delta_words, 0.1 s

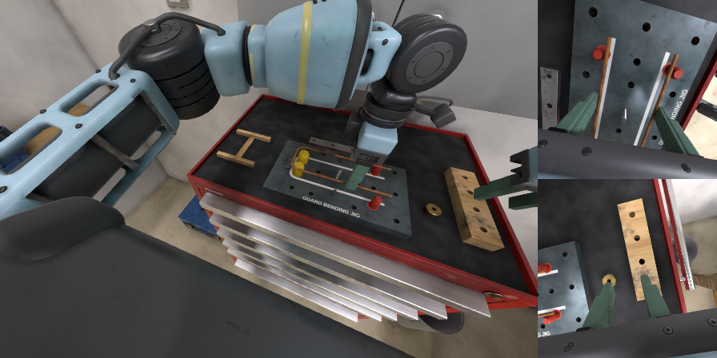R 380 245 162, 13 93 33, 93 0 -38, 37. L 181 282 260, 0 100 0, -37 0 -93, 79. Base. Camera 342, 0 77 63, 100 0 0

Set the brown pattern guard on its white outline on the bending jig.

R right 0 L down 10 tipaway 0 close 9
